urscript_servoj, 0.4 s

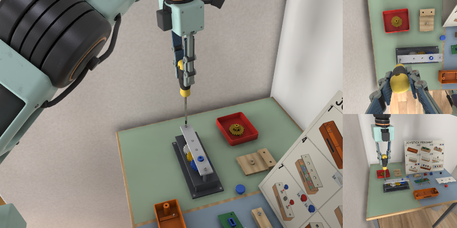R joints -7 48 59 63 -40 87 -136, 515 347 253, 0 1 -100, 23 -97 -1, 31. Torso joints 320. Base. Camera 362 -263 652, 14 76 -64, 97 -24 -7
servoj([-0.1162, 0.8433, 1.0380, 1.1067, -0.6974, 1.5194, -2.3726])
rq_move(198)
set_torso([0.320])
set_base([0.000, 0.000, 0.0000])

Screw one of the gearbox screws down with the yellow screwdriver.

servoj([-0.1439, 0.8093, 0.9389, 1.1303, -0.6256, 1.4707, -1.9467])
rq_move(209)
